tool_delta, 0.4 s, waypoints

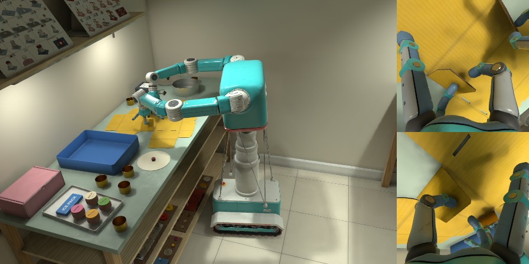R -373 1031 2003, -4 93 -36, -10 -36 -93, 32, tips 0 -24 114, 96 0 109, 0 22 111, -96 0 109. L -398 1033 1879, 4 94 35, 10 -35 93, 32, tips 0 22 111, 95 0 109, 0 -23 114, -97 0 108. Base. Camera 1084, -4 52 85, 100 8 0

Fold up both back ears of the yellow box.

R502507530484500500499t500500498i500500500m500500500r500500500 L503507530483500500501t500500500i501500499m500499498r500500500 B500500500
